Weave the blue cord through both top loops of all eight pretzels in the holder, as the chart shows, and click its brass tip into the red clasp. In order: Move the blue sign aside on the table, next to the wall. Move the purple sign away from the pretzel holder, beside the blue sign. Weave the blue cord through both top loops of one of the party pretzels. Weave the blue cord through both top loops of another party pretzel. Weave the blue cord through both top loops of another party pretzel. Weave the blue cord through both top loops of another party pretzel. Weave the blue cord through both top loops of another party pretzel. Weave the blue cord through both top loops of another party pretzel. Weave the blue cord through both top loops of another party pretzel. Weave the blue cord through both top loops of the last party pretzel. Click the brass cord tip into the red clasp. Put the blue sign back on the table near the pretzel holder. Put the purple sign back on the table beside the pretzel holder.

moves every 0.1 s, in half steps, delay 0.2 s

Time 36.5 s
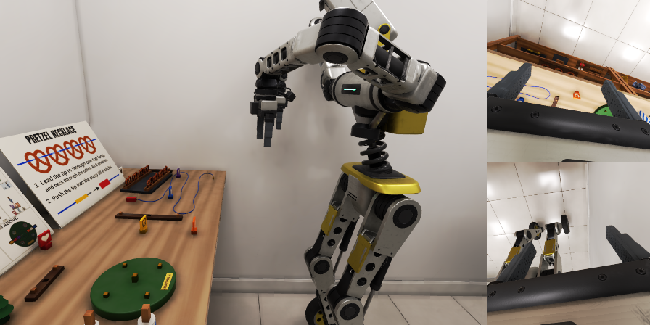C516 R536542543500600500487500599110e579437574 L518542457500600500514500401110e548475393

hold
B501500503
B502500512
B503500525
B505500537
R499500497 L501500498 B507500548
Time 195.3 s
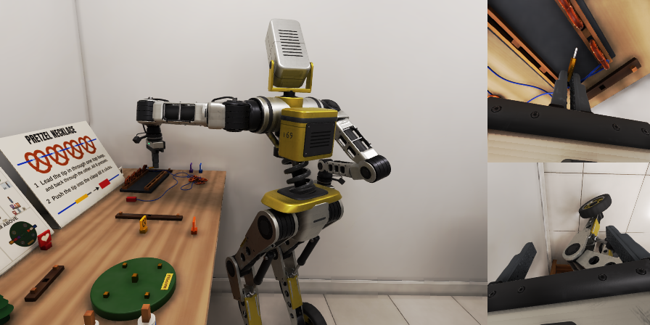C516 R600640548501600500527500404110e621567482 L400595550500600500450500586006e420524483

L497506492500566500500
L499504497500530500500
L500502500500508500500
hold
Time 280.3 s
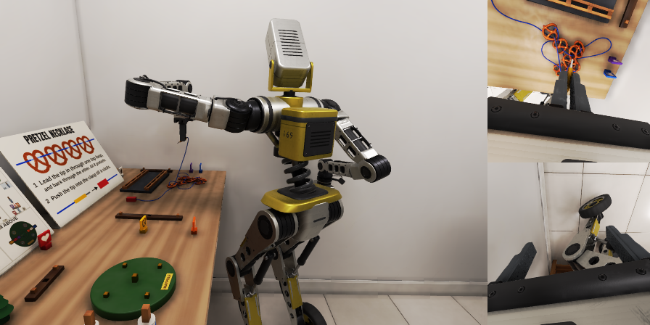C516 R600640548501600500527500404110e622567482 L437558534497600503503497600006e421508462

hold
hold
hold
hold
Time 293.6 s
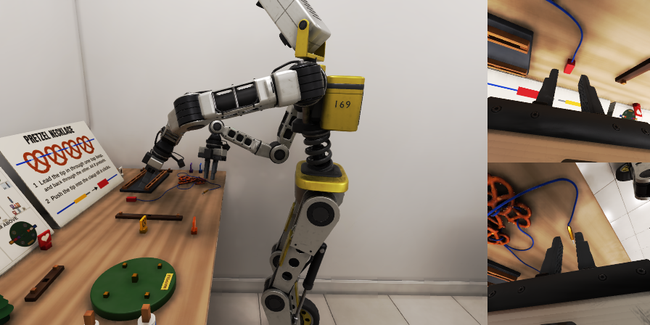C516 R467595514489596475592500460021e540568535 L408594482449586492515500401032e468518428

R497536490500500500500 L481532499
R498522495 L487522499
R499512497 L493510502
L497504501
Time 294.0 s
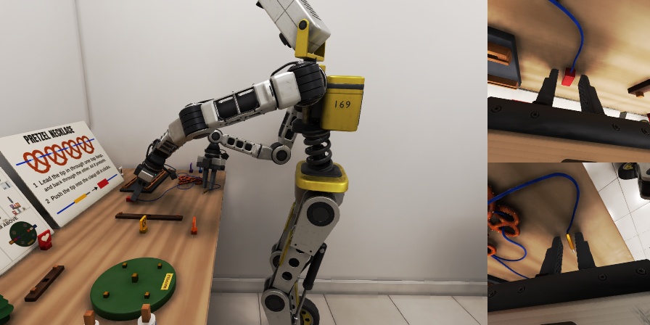C516 R466604511489596475591500459021e542568534 L402603480449586494511500401032e470524433

R500502500500500500479 L500500500500500500467
hold
hold
hold
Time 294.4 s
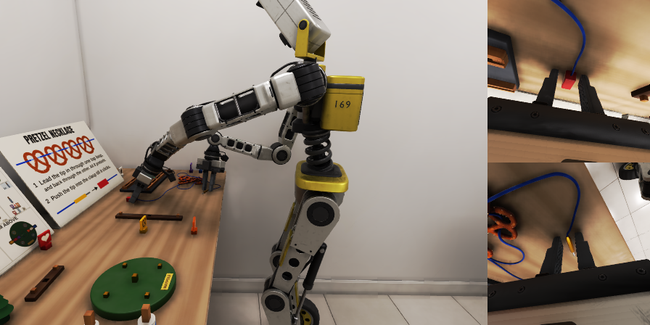C516 R466606510489596475592500460011e542568533 L401605480449586494511500401031e471525435

hold
hold
hold
hold
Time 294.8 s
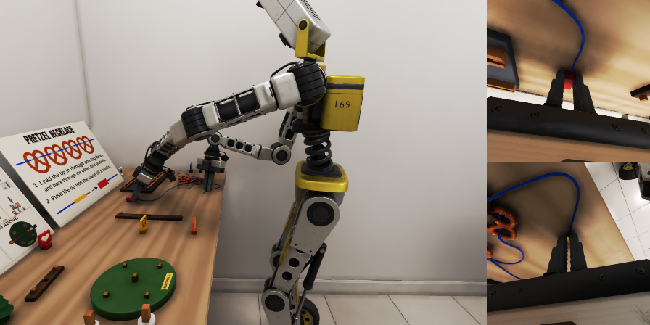C516 R466606510489596475592500460007e542568533 L401605480449586494511500401015e471525435

L500480500500508500500
R500500500 L504458500500520500500e485468456
R500498500 L523452501500544500500e482454424
R500494500 L551456503500568500500e489454401
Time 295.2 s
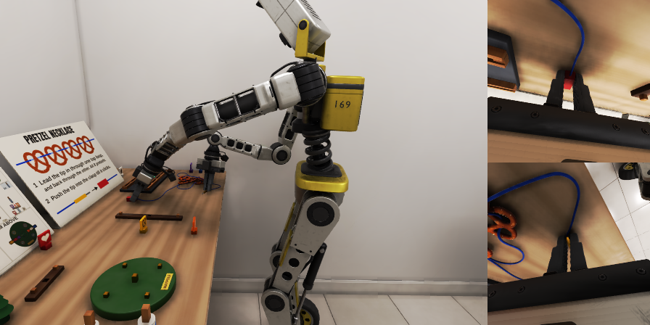C516 R466606510489596475592500460007e542568533 L401605480449586495510500401015e470524433

R500492500 L575470501500582500500e499460399
R500492500 L591488503501588498500
L599502504501592498500
R498496499 L598504506500592500500
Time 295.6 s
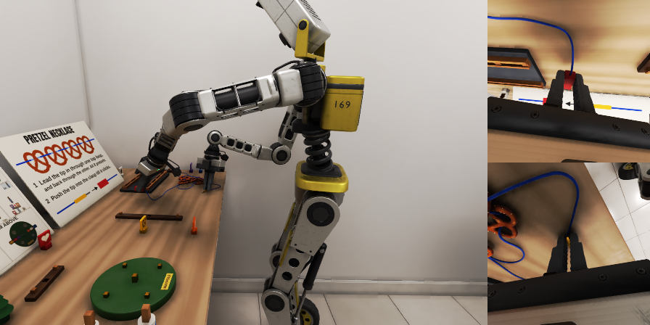C516 R466605510489596475592500460007e542568533 L408595481450585514472500404015e468515414

R500496500 L592504506500586500500e503462471
L579502507500576500500e498462489
L571502506500568500500
L572506507501568498500e508518484
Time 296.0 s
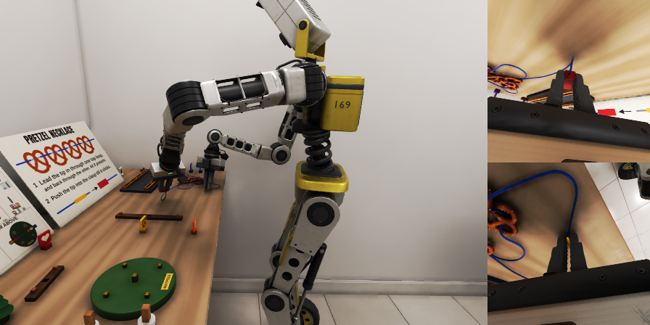C516 R466604510489596475592500460007e541568533 L432595482474586544414500449015e470509402

L576508508501572498500e516546481
L572518520500576500500e509550504
L562536539500576500500e498554544
L548544549500560500500e493548562
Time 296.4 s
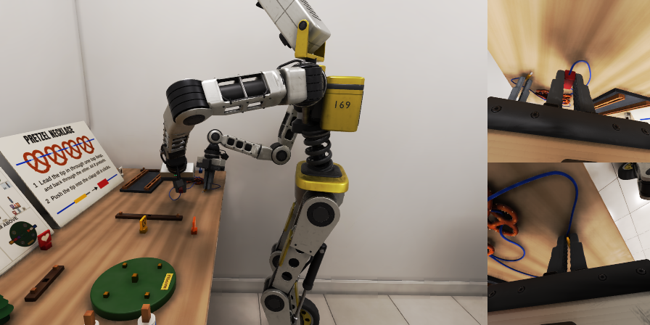C516 R466604510489596475592500460007e542568533 L445596483496586551400500492015e472511399

L531534542501530503500e494528549
R500500500 L514518529501508503500
L506506513
hold
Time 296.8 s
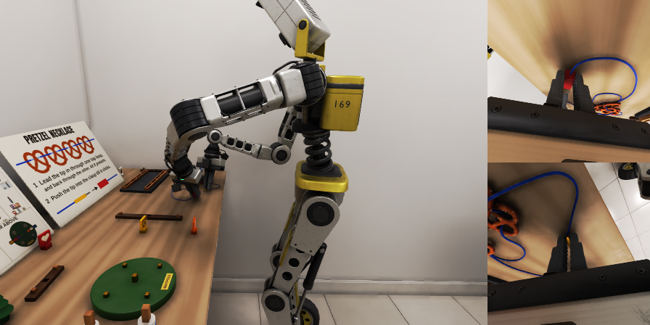C516 R466604511489596475591500460007e542568533 L458603493521586547408500540015e471520409

hold
hold
hold
hold
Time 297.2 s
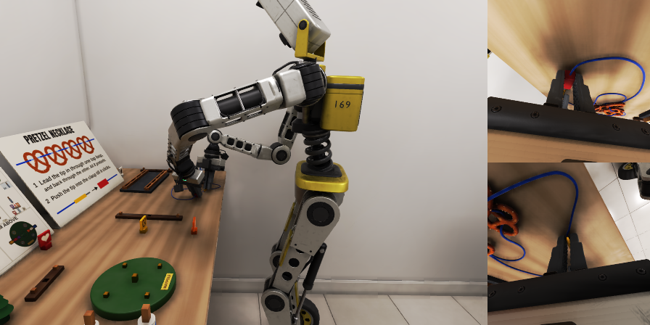C516 R466604510489596475592500460007e541568533 L459604494520586547408500540015e471521410

R496500494
R491498490
R492498488500498500500
R495500490
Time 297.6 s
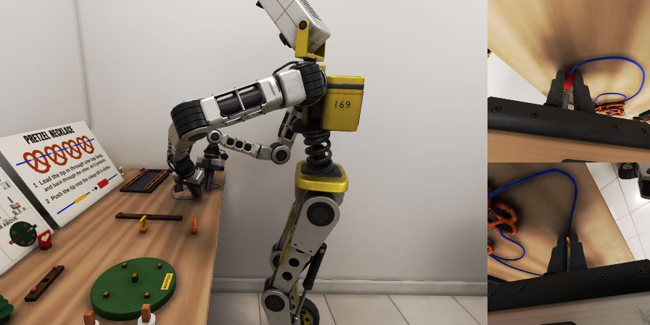C516 R465604510489596475592500460007e541568533 L459604494520586547408500540015e471521410

R497500490e495500507
R497498490e495500513
R495500491e496498511
R494500489497500501500e494498509
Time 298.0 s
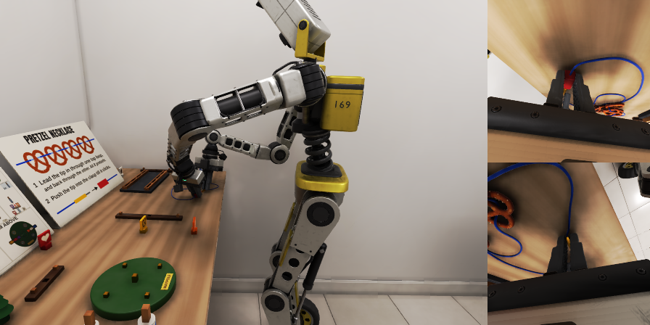C516 R464604508489596475592500461007e540568533 L459604494520586547408500540015e471521410

R492500486e497498503
R493500484497500503500
R491500484495500502500
R492500482495500502500
